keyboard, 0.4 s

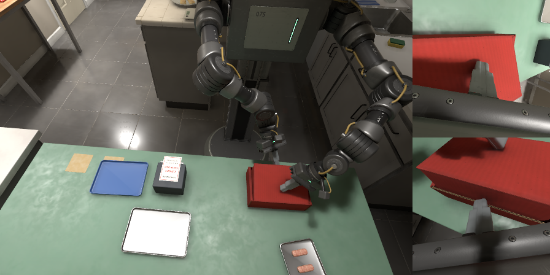R 307 777 422, 31 72 -62, -90 0 -44, 0. L 309 760 310, -57 82 -9, -80 -53 27, 0. Base. Camera 866, 1 81 58, 100 -2 0

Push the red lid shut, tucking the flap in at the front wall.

R> a7 r20 w27 L> f2 w1
